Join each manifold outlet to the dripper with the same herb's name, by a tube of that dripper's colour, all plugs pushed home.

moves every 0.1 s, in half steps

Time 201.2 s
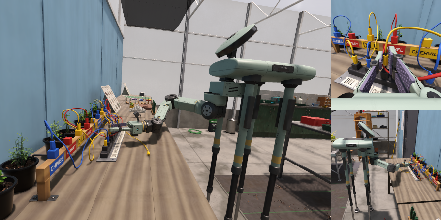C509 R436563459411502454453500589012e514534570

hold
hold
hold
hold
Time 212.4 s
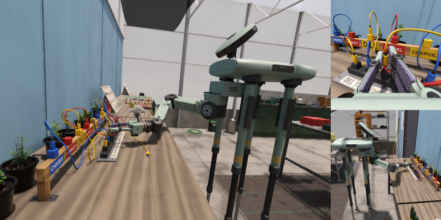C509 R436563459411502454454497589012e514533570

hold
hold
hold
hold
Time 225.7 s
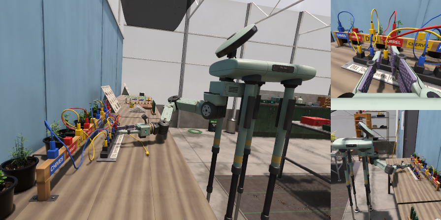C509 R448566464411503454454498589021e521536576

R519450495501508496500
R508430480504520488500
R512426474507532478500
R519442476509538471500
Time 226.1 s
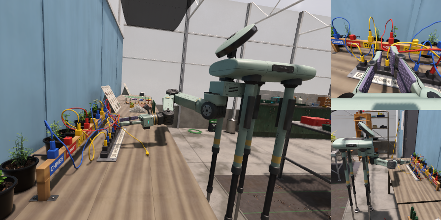C509 R450553461406514469468500595019e514523570

R520458480509540465500
R519474482508540463500
R520480484505540462500
R522486486502538459500e453474411
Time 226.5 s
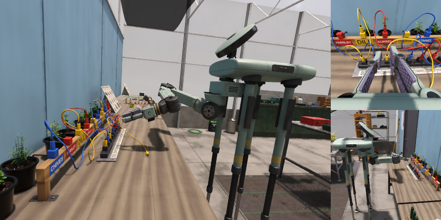C509 R454547458408540495495500600019e501513552

R523490487500536458500e464476417
R525494487500534458500e475462426
R526496484498534458500e483460434
R527498486493534458500e494454443
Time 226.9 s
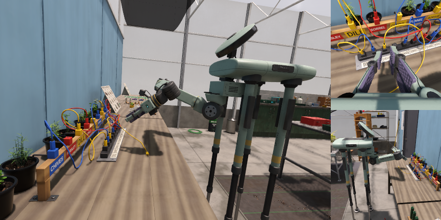C509 R459546455423562513516500599019e496506537

R529500485491532458500e494470455
R529500485489532459500e490490461
R531504485487530458500e492496473
R531508485483532459500e498492482
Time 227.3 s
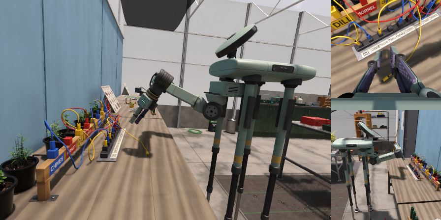C509 R465547451452585521541500591019e494502529

R531506485482532462500e497498486
R532508484480532463500e490518491
R532510484478534463500e496510499
R534512483478536468500e503498508
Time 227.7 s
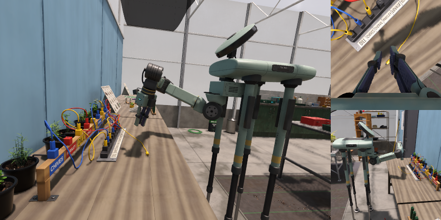C509 R471548448477596517559500581019e493503527

R534512483477538472500e502504512
R534516481476542475500e497520516
R532520482477544478500
R532526482480546486500
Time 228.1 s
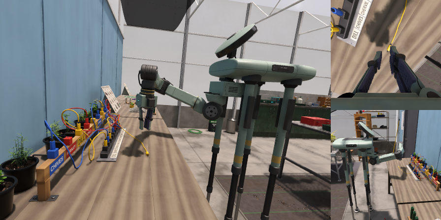C509 R479552444498600503582500557019e493506530

R531536485484548491500
R527556486490550495500e499518515
R521572488495548498500e498516507
R514574493499534498500e496516501
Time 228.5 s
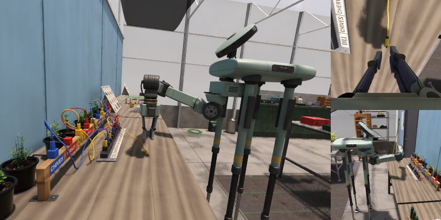C509 R484562441501600497595500530019e493510533

R508564497502518499500
R504536499500506500500
R500514500
hold
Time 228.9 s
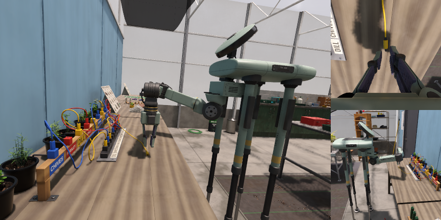C509 R485570441501600497598500522019e492513533

hold
R494532524502498499500
R488562543503494501500
R488564538
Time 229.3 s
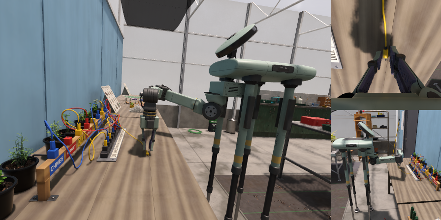C509 R483578447501600498597500525019e492517537

R495538515
R500520500e499504504
R499512498
R500506500
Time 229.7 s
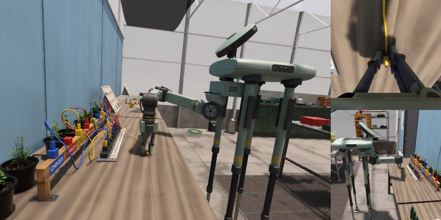C509 R483583447500600498597500525019e493519538

hold
R500500500500500500481
hold
hold
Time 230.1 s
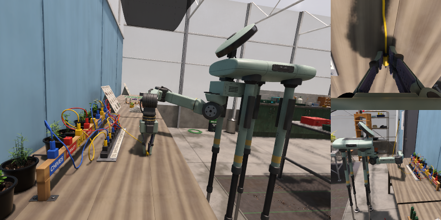C509 R483583447500600498597500525013e492519538

hold
hold
hold
hold
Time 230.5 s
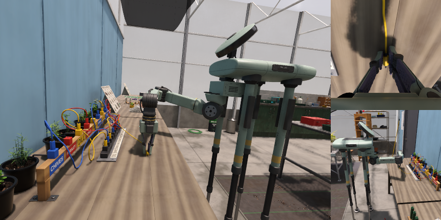C509 R483583447500600498597500525013e492519538

hold
hold
hold
R500474500
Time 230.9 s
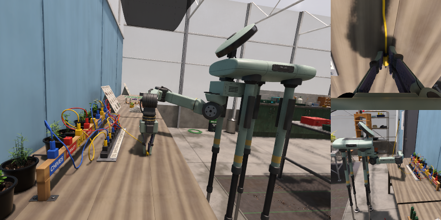C509 R483583447501600498597500525012e492519538

R498444501502496499500
R491410505505486502500e507454491
R484392508510474505500e509438478
R474388511517464507500e509434471
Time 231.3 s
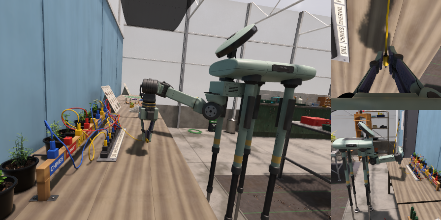C509 R481563448498600503593501537012e494511537

R467398514520456510500e507442468
R459414517524454513500e508448469
R454428519523454517500e510456475
R448436521522456520500e513460483
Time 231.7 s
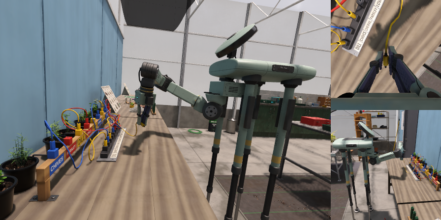C509 R472546452486598516576500565012e495500531

R443442525523458522500e514464493
R436444528522458526500e517464500
R430448530522460530500e519468510
R425450529520462533500e521472518
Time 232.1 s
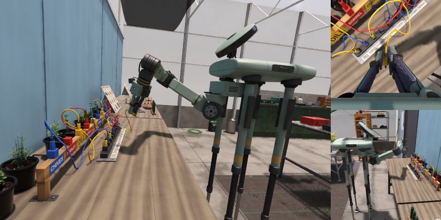C509 R461536457467591523558500582012e499493531

R420454531519464536500e524476525
R414456533519468540500e514498533
R413458536518470543500e506518540
R409462537516472545500e502536546
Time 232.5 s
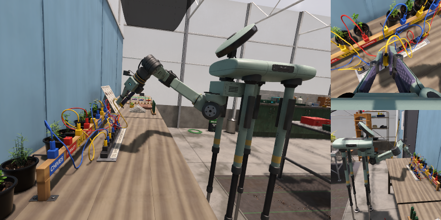C509 R444527464439576524537500593012e502492537

R407466538513474547500e504542552
R409474535511476547500e503552556
R412480534509476550500e504560558
R416492532508476550500
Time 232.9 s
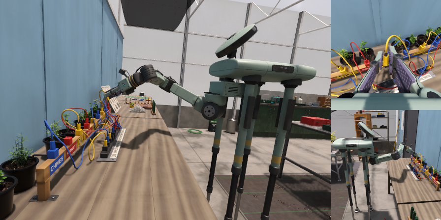C509 R424521473413546516518500598012e503502547

R422500530505476549500
R427520528502474548500
R436542523500474547500
R449578518498474541500
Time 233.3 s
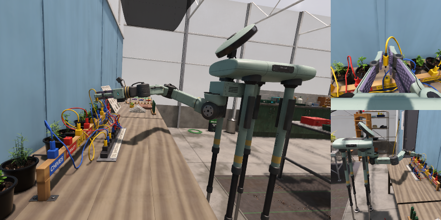C509 R409525479401515501501500600012e506514559

R464602513497476533500
R483600506499484520500
R494578500498492507500
R501540497
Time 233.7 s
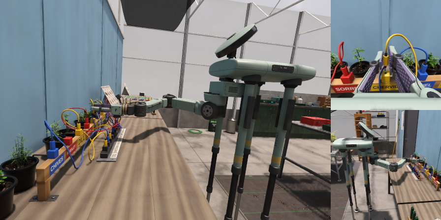C509 R406543480400503492492500600012e509533565

hold
R500502500500500500500
hold
hold
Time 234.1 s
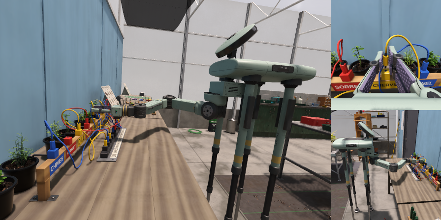C509 R406544480400503492492500600012e509534565

R500506500501500502500
R500512500503500503500
R497518499
R497520499
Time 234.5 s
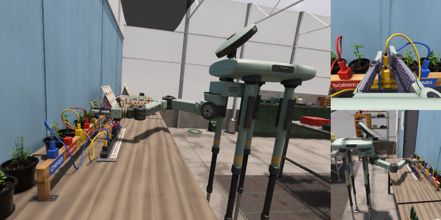C509 R406546480400502492492499600012e508536565

R500522500
R501528502
R500536500
R498546501
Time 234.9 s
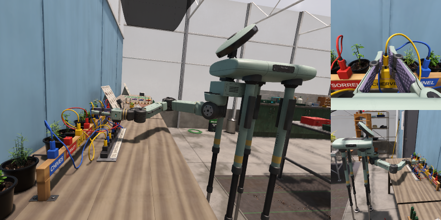C509 R406547480400497492492498600012e508539564

R498552501
R496556501
R496558499
R494556500500500487500
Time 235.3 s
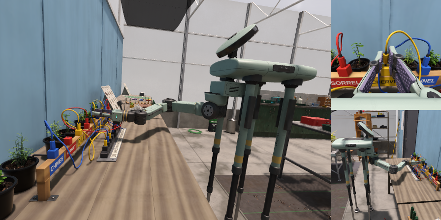C509 R407548480400496492492498600013e508541564

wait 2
R491552499
hold
R491548499
R491524499
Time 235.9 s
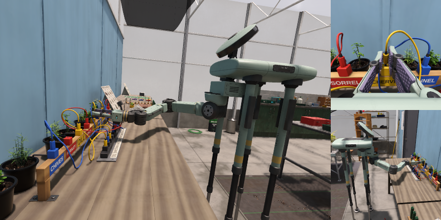C509 R407548480400495492492498600012e509542564

R491496499
R492482501
R496474499
R500478500
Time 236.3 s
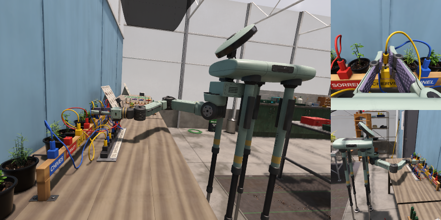C509 R406546480400502492492499600012e508536565

hold
hold
R500502500
R500502500501500497500
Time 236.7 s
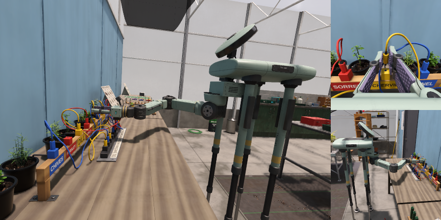C509 R406544480400502492492499600012e508536565

R500508500503500486500
R497514499506500475500
R499518498503500480500
R500520500
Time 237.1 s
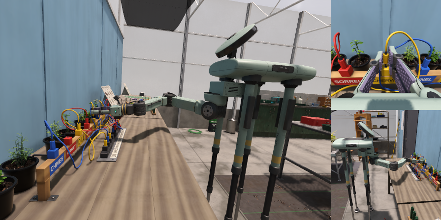C509 R406547479401514492491498600012e508530564

R501526502501500497500
R501528502
R498534501
R498538501
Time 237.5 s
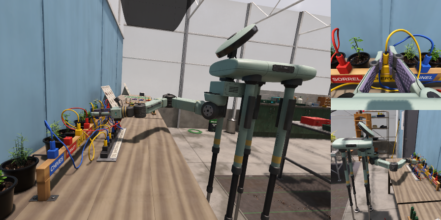C509 R406549480401512492491497600012e508533564

R498542501e497512499
R496546499e497510499
R496550499e497508499
R496552499e497508499
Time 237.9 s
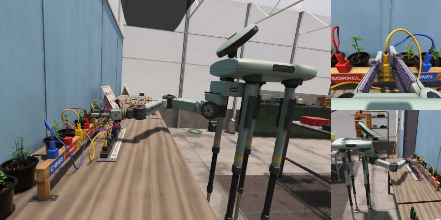C509 R406550480401510492491497600012e508534564

hold
hold
hold
R496536499
R496524499
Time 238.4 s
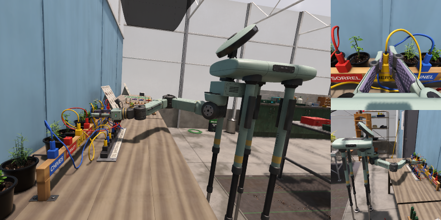C509 R406550480401510492491497600012e508534564

R496512499
R496500501
R498498501
R498498501
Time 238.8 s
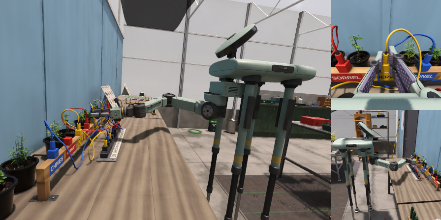C509 R406550480401515492492497600012e508531564

hold
hold
R498498501498500501510
hold
hold
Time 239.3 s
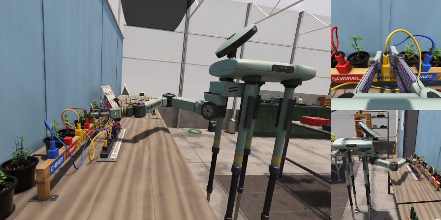C509 R405550480401515492492497600021e508531564

hold
hold
hold
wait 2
R524498502
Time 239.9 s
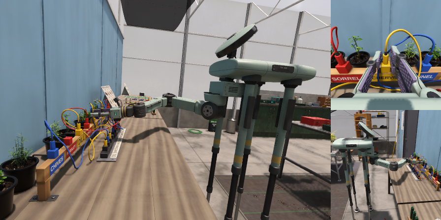C509 R406550480401515492492498600022e508531564

R546490505500500500528
R544468505499500498500
R532448506499502496500
R540424505498508490500
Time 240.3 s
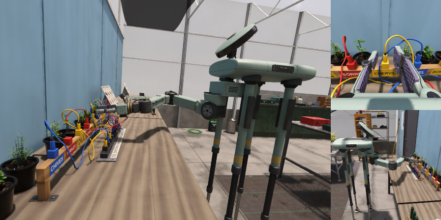C509 R414542481402516493493499600043e511527567

R561412510500514481500
R584430514499518468500
R602460518499516456500
R607494519499510449500
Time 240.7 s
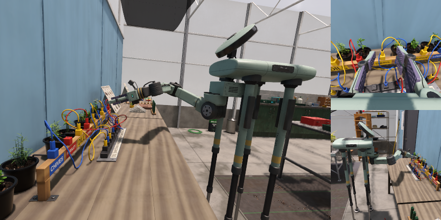C509 R432530483408539503503500600051e516511567

R607510519500502447500
R602522516500496447500
R600526517501492444500
R593526517501490444500e523498517
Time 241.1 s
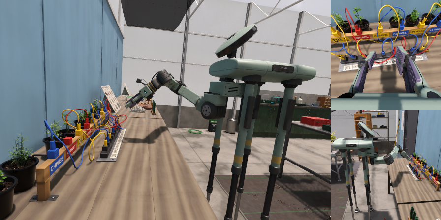C509 R453534487428570500500500600050e523506571

R588524515502486446500e517502513
R583522512504484447500e513502512
R579520512505484449500
R564514511504488458500
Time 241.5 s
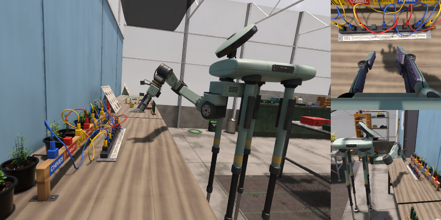C509 R470538489456590496490500599050e526507574

R545510507504492469500
R523506504502496482500
hold
hold
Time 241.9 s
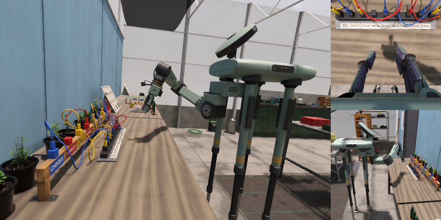C509 R474539490466594495487500599050e525508574

R500500500
hold
B495500500
B485500500
B473500500
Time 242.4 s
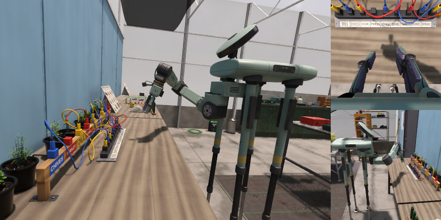C509 R477539490466594495487500599051e527508574

B462500499
B452500499
B444500499
B437499500
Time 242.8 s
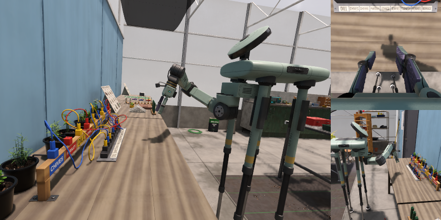C509 R498539493466594495487500599051e546508576

B433499499
B430499499
B430500499
B430500500
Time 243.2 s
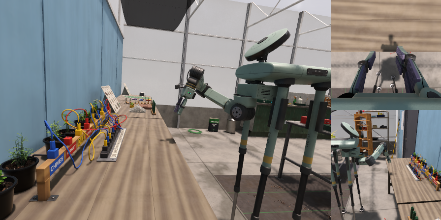C509 R526539497466594495487500599050e574508580

B433500499
B437500499
B444500499
B452500500
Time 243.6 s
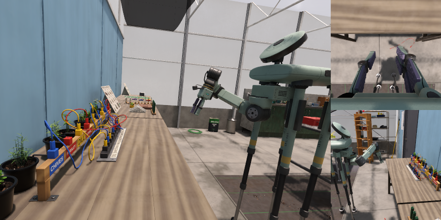C509 R551539500466594495488500599050e600508584

B461499500
B472499500
B483500500
hold
